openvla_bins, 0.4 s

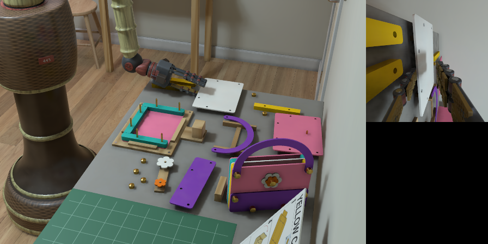R 61 -133 1822, 93 36 -5, 26 -75 -61, 40. Base. Camera 973, 0 -82 -57

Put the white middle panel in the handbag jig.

127 125 127 126 136 117 1 128 128 128
